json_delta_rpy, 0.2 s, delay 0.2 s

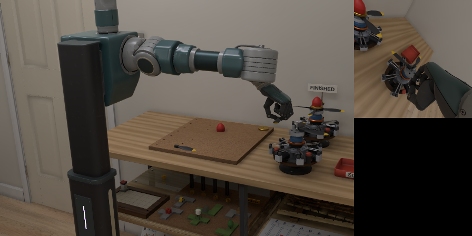R 388 -469 180, -7 4 -100, 17 -98 -5, 2, tips 17 34 106, 19 57 108, 7 45 63, -10 42 56, -22 42 51. Base. Camera -1105 -952 695, 82 49 -30, 50 -86 -5

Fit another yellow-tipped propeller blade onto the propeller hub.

{"arm": {"position": {"x": -2.7, "y": -14.9, "z": -14.1}, "rotation": {"roll": 0.0, "pitch": 0.2, "yaw": -2.7}, "grip": 0.00}}
